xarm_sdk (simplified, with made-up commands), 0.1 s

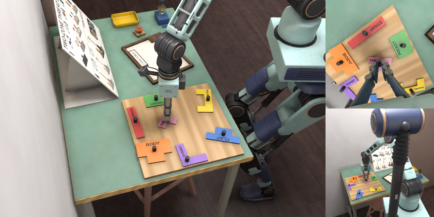R 486 277 44, 0 1 -100, -1 -100 -1, 11. Base. Camera 507 1073 980, 0 -66 -75, -100 -1 1
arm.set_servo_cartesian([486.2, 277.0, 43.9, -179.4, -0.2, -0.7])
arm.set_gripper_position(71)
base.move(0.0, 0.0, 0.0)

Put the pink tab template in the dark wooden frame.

arm.set_servo_cartesian([486.2, 277.0, 54.9, -179.3, -0.2, -0.7])
arm.set_gripper_position(0)
base.move(0.0, -0.1, 0.0)
